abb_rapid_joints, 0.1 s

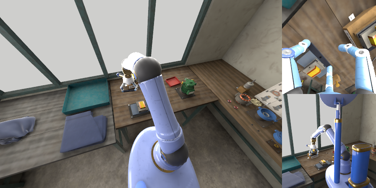R joints -25 37 -8 88 7 48 73, 576 186 138, 11 5 -99, 52 -85 2, 89, tips 0 -63 146, 31 18 145, -50 31 146. Torso joints 538. Base. Camera 15 143 755, 61 -7 -79, -11 -99 0
MoveAbsJ [-24.8,37.3,-7.5,88.1,6.9,48.0,73.3], vmax, fine, tool0;
g_MoveTo 89.4;
Set_thumb [0.0,-63.0,146.0];
Set_index [31.5,18.5,144.9];
Set_middle [-49.7,30.9,146.4];
Set_torso [537.9];
Set_base [0.0,0.0,0.0];

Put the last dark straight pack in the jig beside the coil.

MoveAbsJ [-29.8,33.7,-15.5,97.4,7.4,45.8,92.2], vmax, fine, tool0;
g_MoveTo 74.3;
Set_thumb [1.0,-50.0,146.3];
Set_index [31.2,18.3,144.8];
Set_middle [-38.7,14.4,145.5];
Set_base [-0.2,0.0,0.0];
